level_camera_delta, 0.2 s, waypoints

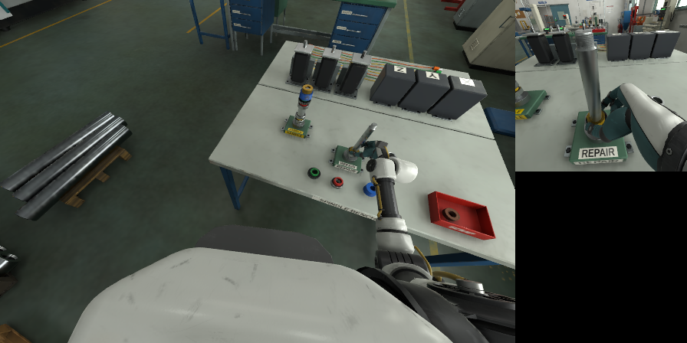R 439 610 470, -43 75 50, 66 -12 74, 21, tips 26 20 125, 16 67 124, 6 45 63, -10 43 56, -22 42 51. Base. Camera 693, 0 86 51, 100 0 0

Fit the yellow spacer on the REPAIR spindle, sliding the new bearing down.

R497503498490500506508t497491499i498514502m500500502r500500501l501499501 B500500500
